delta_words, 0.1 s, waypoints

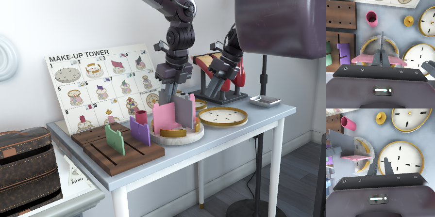R 153 283 986, -47 88 4, 67 32 67, 20. L 5 269 913, -20 94 26, 81 1 59, 4. Base. Camera 389, -2 32 95, 100 6 0

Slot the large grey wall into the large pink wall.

R right 0 L down 14 tipaway 0 close 4 B500500500
